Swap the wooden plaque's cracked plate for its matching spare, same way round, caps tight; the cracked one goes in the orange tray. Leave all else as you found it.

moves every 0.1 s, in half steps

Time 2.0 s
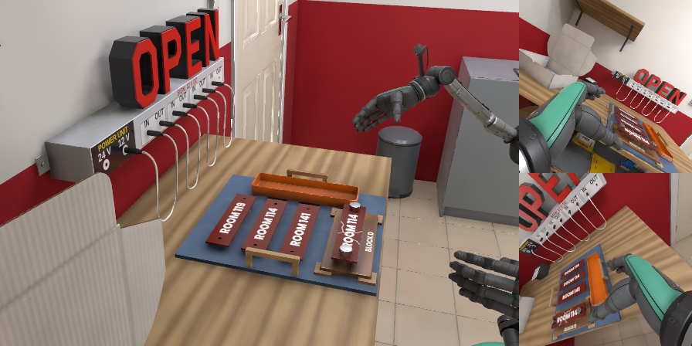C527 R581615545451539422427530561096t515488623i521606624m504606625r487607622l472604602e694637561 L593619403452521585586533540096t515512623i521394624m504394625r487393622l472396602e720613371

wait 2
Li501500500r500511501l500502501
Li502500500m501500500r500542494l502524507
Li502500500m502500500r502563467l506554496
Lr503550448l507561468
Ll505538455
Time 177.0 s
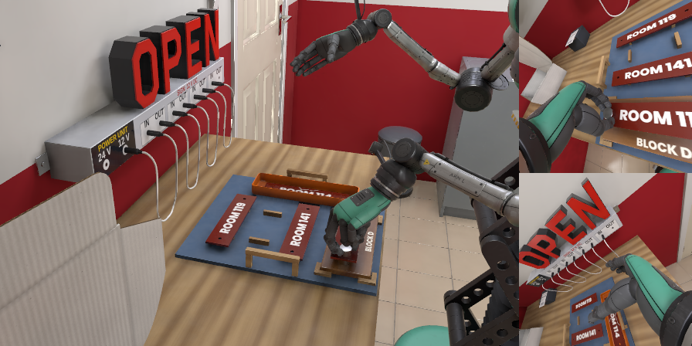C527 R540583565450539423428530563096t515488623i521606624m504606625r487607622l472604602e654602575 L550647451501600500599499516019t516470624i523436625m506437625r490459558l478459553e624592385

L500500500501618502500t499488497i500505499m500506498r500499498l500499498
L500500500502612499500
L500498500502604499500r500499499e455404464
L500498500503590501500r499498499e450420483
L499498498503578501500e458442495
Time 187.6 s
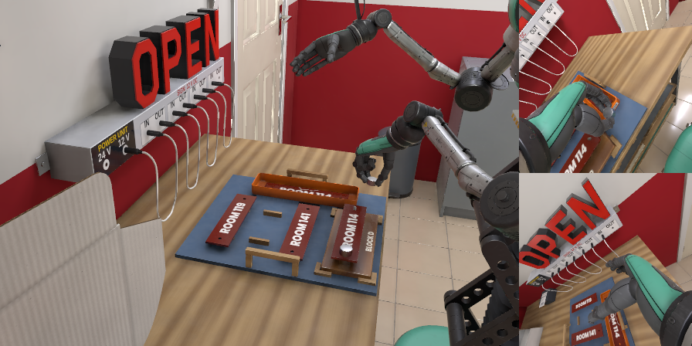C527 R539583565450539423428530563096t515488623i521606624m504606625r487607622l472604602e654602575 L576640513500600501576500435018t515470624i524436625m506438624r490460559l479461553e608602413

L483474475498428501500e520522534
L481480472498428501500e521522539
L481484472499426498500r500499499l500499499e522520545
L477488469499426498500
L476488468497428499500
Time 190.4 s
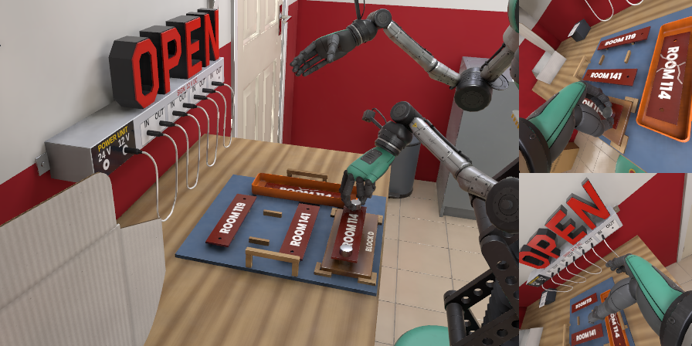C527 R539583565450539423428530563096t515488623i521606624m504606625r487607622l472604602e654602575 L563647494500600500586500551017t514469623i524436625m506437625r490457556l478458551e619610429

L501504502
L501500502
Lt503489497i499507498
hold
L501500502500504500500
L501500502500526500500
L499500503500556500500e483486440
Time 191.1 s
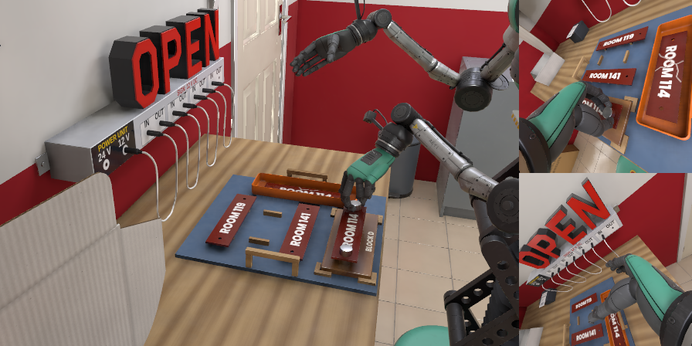C527 R539583565450539423428530563096t515488623i521606624m504606625r487607622l472604602e654602575 L563647494500600500589500545017t515469623i524436625m506437626r490457556l478458551e619610427

L498502501500586500500
L498502501500606500500
L499500503500618500500e464446387
L501500502500620500500
L501500502502618499500
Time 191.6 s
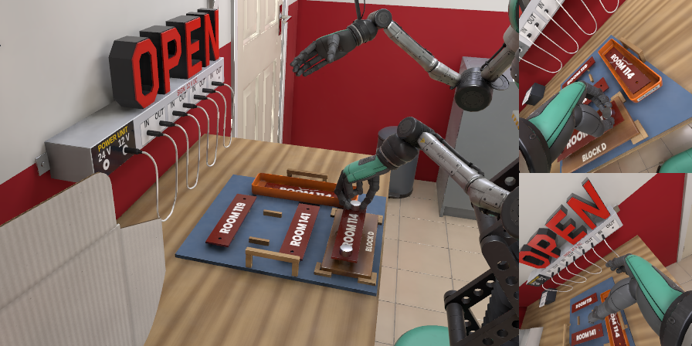C527 R539583565450539423428530563096t515488623i521606624m504606625r487607622l472604602e654603575 L563647494500600499591500458017t515470624i524437625m506438625r490457556l478458551e611599402

L501502502502616499500
L501502502502610499500
L501500502501604497500e436432486
L501500502501600497500e430432507
L500502500499598498500e433442523
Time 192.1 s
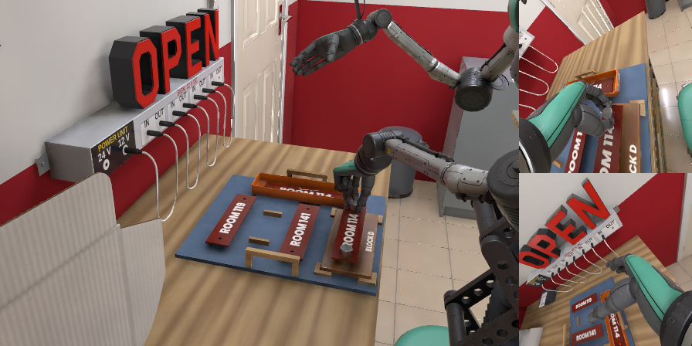C527 R539583565449539423428530563096t515488623i521606624m504606625r487607622l472604602e654602575 L563647494500600499518499402017t516470624i524437625m506438625r490457556l478458551e596581394

L500502500500598500500
L501502502499608498500
L503502501501616497500
L503502501499620498500t499488497
L503502501499620498500
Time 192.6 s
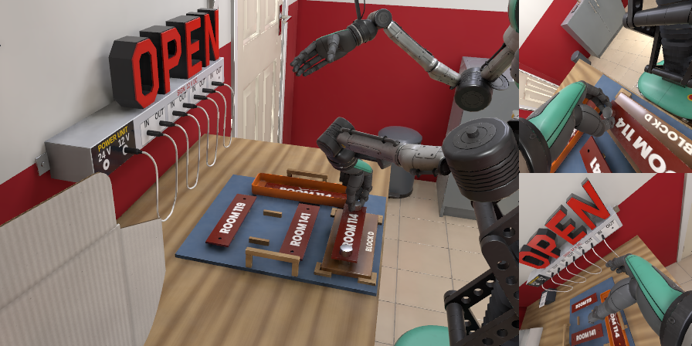C527 R539583565449539423428530563096t515488623i521606624m504606625r487607622l472604602e654602575 L563647494499600500430500428017t517470624i524437625m506439625r490457556l478458551e584578410

L503502501496620498500e464488612
L504502500496614498500
L502502499497598499500
L502502499497572499500t499492498i499504499m500503499
L502502499498538501500t500498500i500501500m500501500
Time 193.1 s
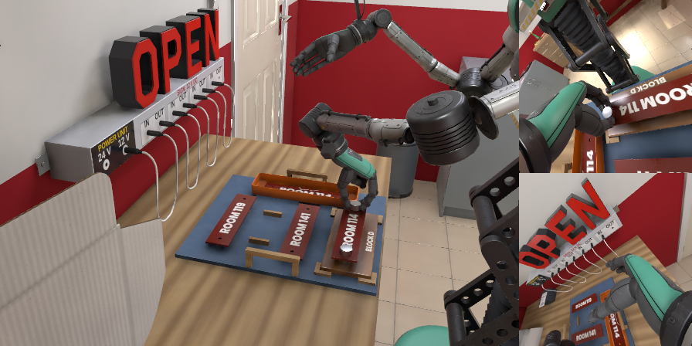C527 R539583565450539423428530563096t515488623i521606624m504606625r487607622l472604602e654603575 L563647494500600501400500508017t516469624i524436625m506438625r490457556l478458551e578575432

L502502499498504501500t500501500i500499500m500499500
L502500499498470501500t500502500i500499500
L502500499499438498500t500502500i500498500m500498500
L502500499500410500500t500502500i500498500m500498500e513510423
L501498497500392500500t500506500i500494500m500492500r500501502l500501501
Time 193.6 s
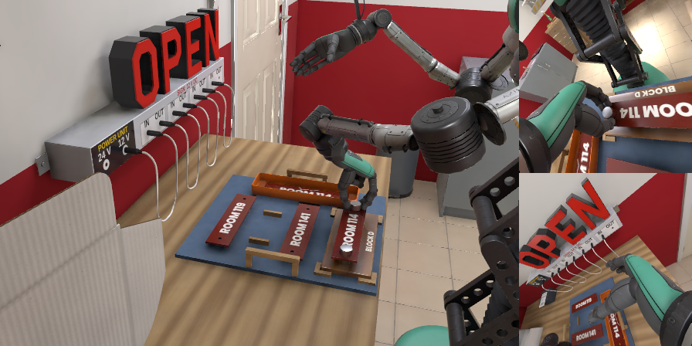C527 R539583565450539423428531563096t515488623i521606624m504606625r487607622l472604602e654603575 L563647494500600500403500476023t516473624i524434625m506436625r490457556l478458551e579577425

L501496497502382499500i500495500r501503503l501503503
L502496499503380501500t499504500r500502506l500501504
L500496500503380501500r500501504l501501503e541494400
L500496500503384501500l501501506
L503496501503390501500r500500502e543500431
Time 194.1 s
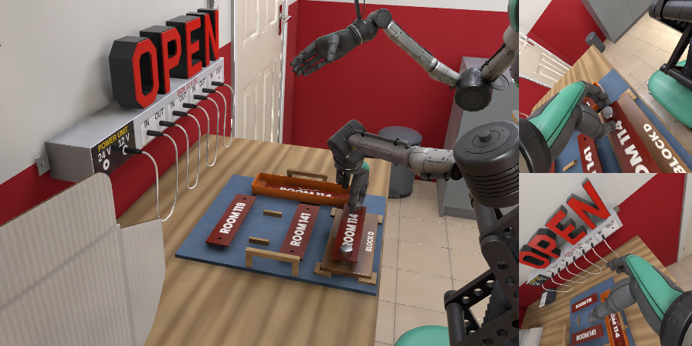C527 R539583565450539423428530563096t515488623i521606624m504606625r487607622l472604602e654602575 L562647494500600499471499404034t515478624i524429625m506429625r490460561l479461556e588577400

L506498503503396501500r500500502e559534451
L506496503503396501500r500500502e579568472
L504496502503392501500r500500502e589584494
L500498500501388502500r500500502
L498496501501384502500r500500502
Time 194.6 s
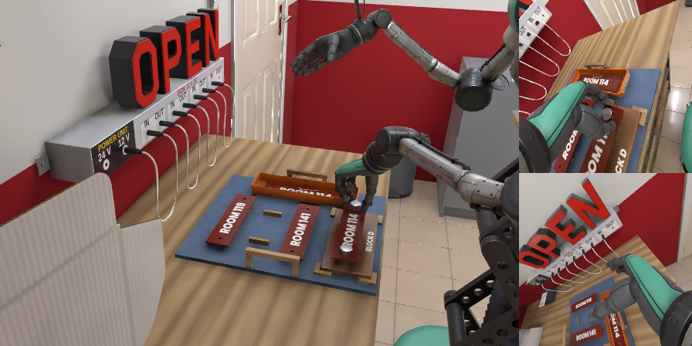C527 R539583565450539423428530563096t515488623i521606624m504606625r487607622l472604602e654602575 L563647494501600499559499420034t515478624i524429625m506429625r490460565l479461559e606591395

L498496501499380503500
L498496501499378503500i500501500m500501500
L500498500499380503500t500494500i500505500m500505500
L500498500499380503500t500490500
L502498499498392501500t500496500i500505500m500505500e527534614
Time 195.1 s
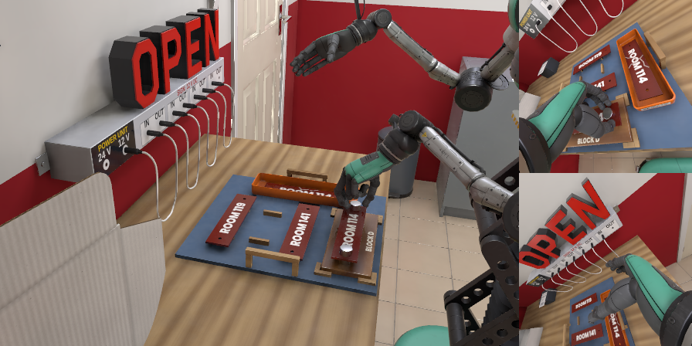C527 R539583565450539423428530563096t515488623i521606624m504606625r487607622l472604602e654602575 L563646494501600501599499510026t515473624i524433625m506432625r490460566l479461559e620608417

L503496501498412501500t500496500i500505500m500505500
L500496500497444502500t500499500i499501500m500502500
Lt501493498i499502499m500503498r500500499l500499499
Lt501488496i499504498m500506497r500500497l501500497
L502500499500498500500t501487496i499505498m500506497l501500497
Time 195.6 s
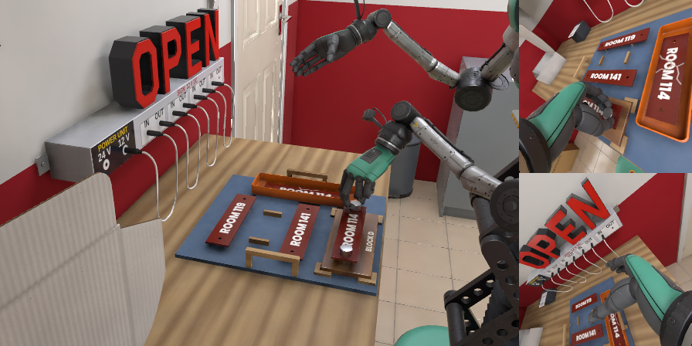C527 R539583565450539423428531563096t515488623i521606624m504606625r487607622l472604602e654602575 L563646494500600500586500550019t515469624i524436625m506435625r490460564l479461558e622611431

Li499506499m500506498r500500497l501500497
L502498499500500500500r500500497l501500497
L499498498499520498500
L499500498499546498500m500507498r500500497l500500498
L498500497500576500500
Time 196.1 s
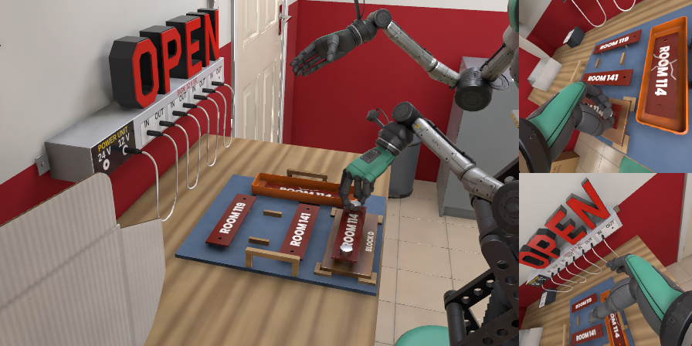C527 R539583565450539423428531563096t515488623i521606624m504606625r487607622l472604602e654602575 L563646494500600499593500538018t516469624i523437625m506436625r490460560l479461554e621610427

L498500497500600500500m500506498r500499497l500499498e472470389
L499500498500616500500
L499500498502620499500
L499500498502620499500t499488496m500505498r499499499l500499499
L499500498502618499500
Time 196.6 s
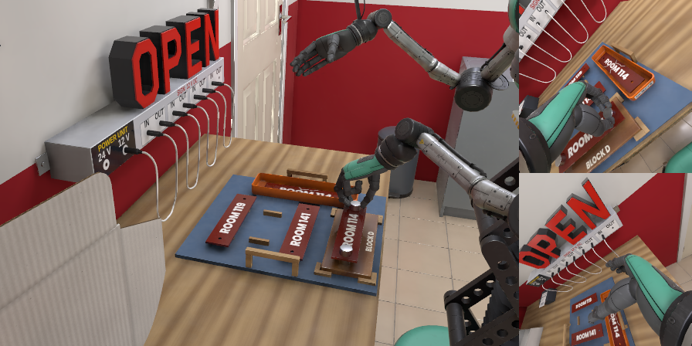C527 R539583565450539423428530563096t515488623i521606624m504606625r487607622l472604602e654602575 L563646494500600499584499445018t516469624i523437625m506436625r490459557l479460552e613599401

L497500499502616499500
L497500499502612499500t499488497r500499499l500499499
L497500499502608499500e422426497
L496500500500604500500e422434518
L495500499500604500500
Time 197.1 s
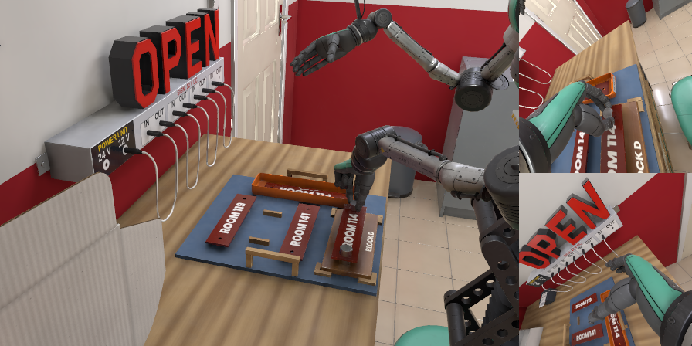C527 R539583565449539423428530563096t515488623i521606624m504606625r487607622l472604602e654602575 L563646494499600499502499400018t516469624i523437625m506436625r490458556l478458551e595581396

L496500500499610498500
L497500502501616497500
L499502503501620497500
L499502503499620498500t497488496r500499500
L499500503497620499500e460484609
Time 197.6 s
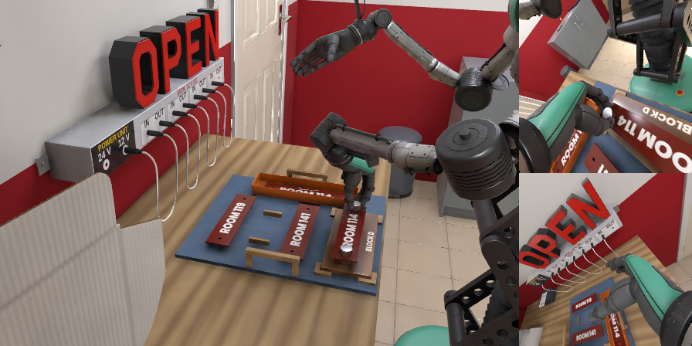C527 R539583565450539423428530563096t515488623i521606624m504606625r487607622l472604602e654602575 L563646494499600500417500444018t516469624i523436625m506436625r490458556l478458551e584580415

L501500502497614499500
L501500502497598499500
L501500502499572498500t499492498i500503499m500503499
L501500502499538498500t500498500i500501500m500501500
L501500502498506501500t500501500i500499500m500499500
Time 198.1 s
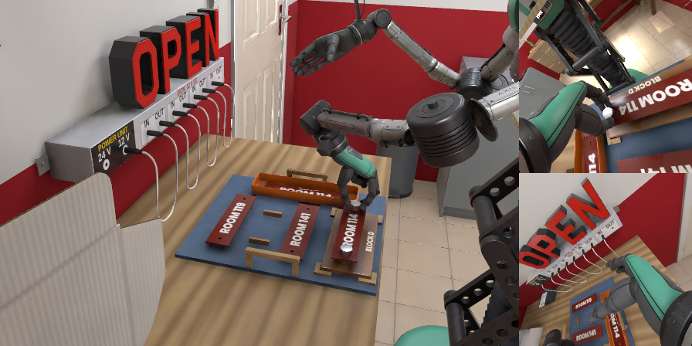C527 R539583565450539423428530563096t515488623i521606624m504606625r487607622l472604602e654603575 L563646494501600500401500513019t515470624i524436625m507435625r490457556l478458551e579577433

L501500502498470501500t500501500i500498500m500499500
L501500502500438500500t500501500i500498500m500498500e507508452
L502500499502410499500t500502500i500497500m500497500
L499498498503392501500t500505500i500495500m500495500r500501502l500501501
L501498497503382501500t500507500i500495500r500500504l501503503
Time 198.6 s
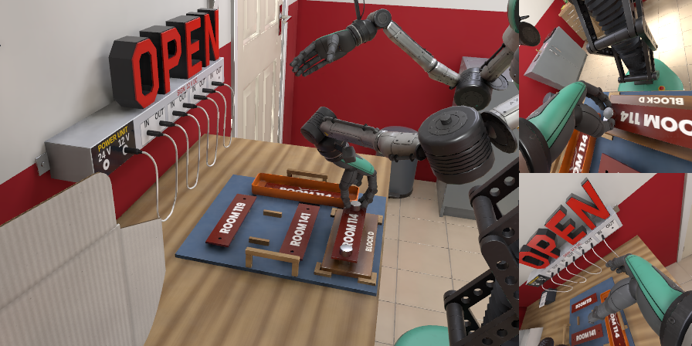C527 R539583565450539423428531563096t515488623i521606624m504606625r487607622l472604602e654603575 L563646494500600500410500457027t515473624i524432625m507432625r490457557l478458551e582579420

L499498498500380500500t500505500m500497500r500501503l501502505e540504395
L499498498502382499500t500502500r500502506
L500496500503384501500r500502505l500500502
L503498501503386501500r500501505l500500503e553512429
L504498502503390501500r500500502e572544453
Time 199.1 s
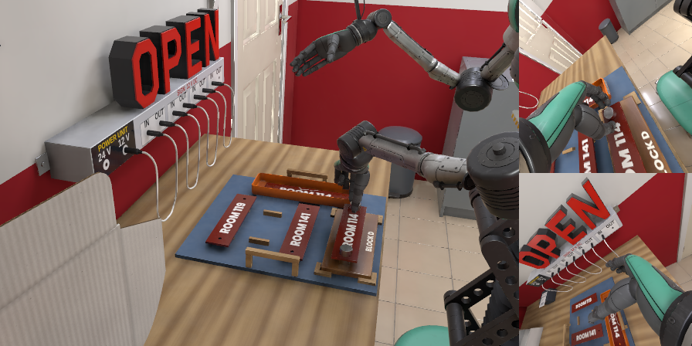C527 R539583565450539423428530563096t515488623i521606624m504606625r487607622l472604602e654602575 L563646494500600499490499401034t515478624i524429625m507429625r490460564l478461556e593580397

L504498502503390501500r500500502l500500503e593576480
L503498501501388502500e594580503
L500500500501384502500
L498498501499382503500
L498500501499380503500
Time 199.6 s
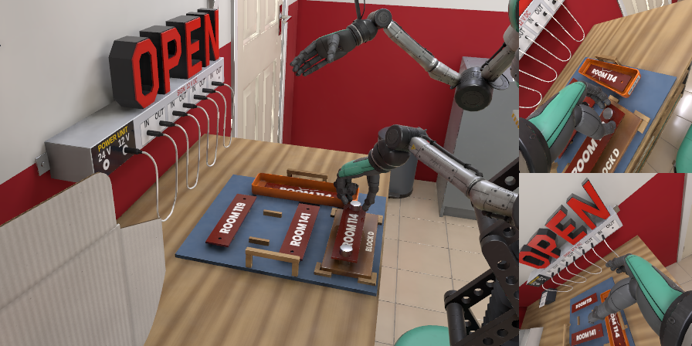C527 R540583565450539423428530563096t515488623i521606624m504606625r487607622l472604602e654602575 L563646494501600500577499437034t515478624i524429625m507429625r490460566l478461559e614599400

L498498501499380503500t500498500i500502500m500502500
L500500500499380503500t500495500i500505500m500505500
L500500500498382501500e534542621
L503500501498398501500t500496500i500505500m500505500
L501498502497420502500t500496500i500505500m500505500
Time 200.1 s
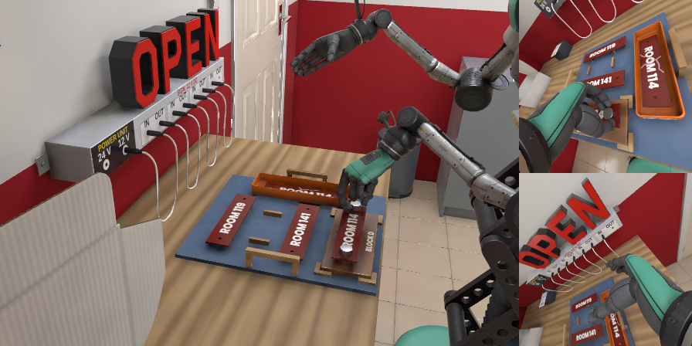C527 R539583565450539423428531563096t515488623i521606624m504606625r487607622l472604602e654602575 L563646494500600501595499531024t515473624i524434625m507434625r490460566l478461559e625611426

L500498500497452499500
L502498499497480499500t500496500m499500500
L502500499t500496499i499502499m500503499r500500499
Lt501491498i499504499m500505498r500500497l501500498
L502500499500502500500
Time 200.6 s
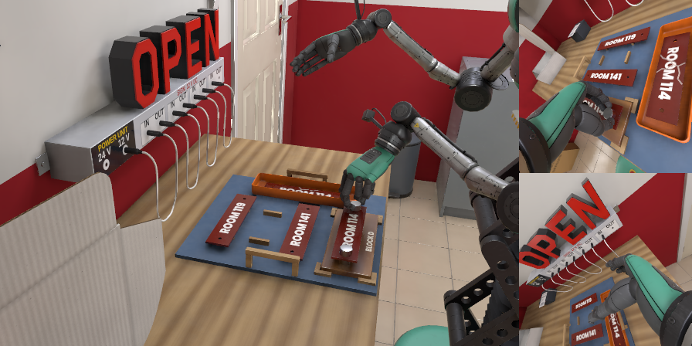C527 R539583565450539423428530563096t515488623i521606624m504606625r487607622l472604602e654602575 L563646494500600500586500551019t515470624i524437625m506436625r490460565l478461559e626612433

L502500499500524500500t500491498i499506499m500506498r500500497l501499497
L501500497500552500500r500500497
L501500497500582500500r500500497l501500498e481484404
L501500497500604500500t500490497i499507498r500500497l500500498
L501500497500616500500t500489497m499506498r500500497l500500498
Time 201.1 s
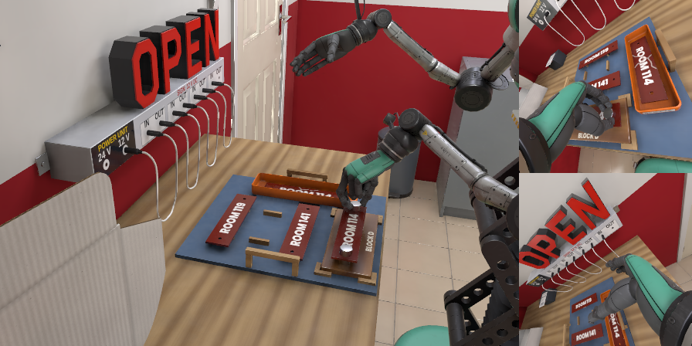C527 R539583565450539423428530563096t515488623i521606624m504606625r487607622l472604602e654602575 L563646494500600499600500501018t516470624i524437626m507437625r490460561l479460555e623609417

L501500497500620500500t500488497l500500498
L501500497502620499500r500499497l500499498
L499500498501618497500t499489497l500499498
L499502498501614497500
L498500497502610499500t499491497r499499499l500499499
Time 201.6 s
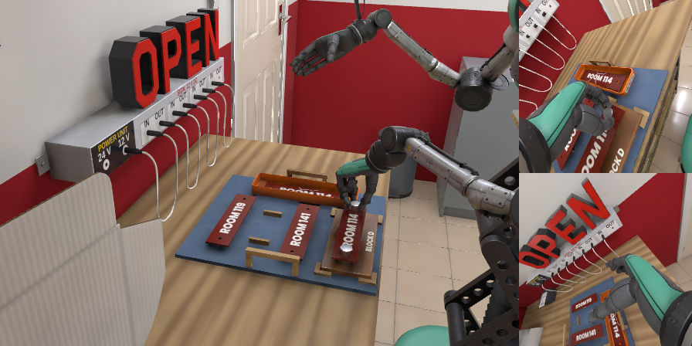C527 R539583565450539423428530563096t515488623i521606624m504606625r487607622l472604602e654602575 L563646494500600499552499414017t515469624i524437626m506437625r491459557l479459552e608593396

L499500498502610499500i499506498m500505498l500499499e422434497
L497502499500610500500r499498499e417440521
L496502498499612498500t500489497i499506498m500506498
L496500498499616498500t500487497i499507498
L499500498501620497500m500507498
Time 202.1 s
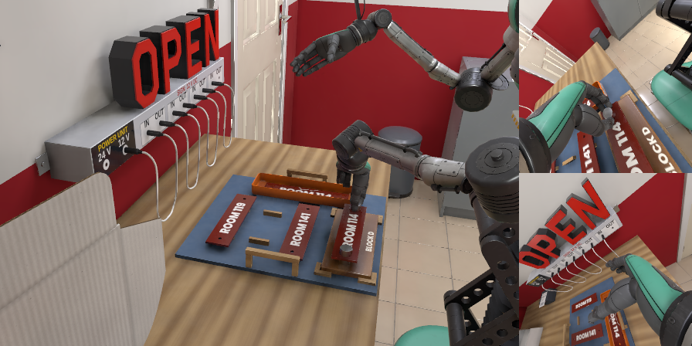C527 R540583565449539423428530563096t515488623i521606624m504606625r487607622l472604602e654603575 L563646494499600499458499409017t515469624i524437625m506437625r490457556l478458551e591583403

L500502500499620498500
L500502500499620498500t500488496
L500500500497620499500e461478607
L500500500497608499500t500489497i499506498m501505498
L500500500497588499500t500489497
